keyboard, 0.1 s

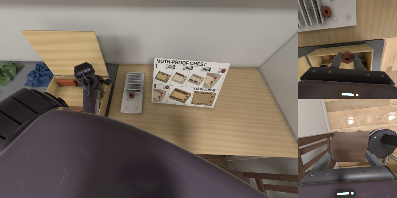R 530 657 -366, 0 100 0, -100 0 4, 110. L -283 630 377, 1 100 1, -23 1 -97, 37. Base. Head 27 61. Camera 1569, 0 87 49, 100 0 0

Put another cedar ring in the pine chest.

L> a13 r1 s3 q3 x37
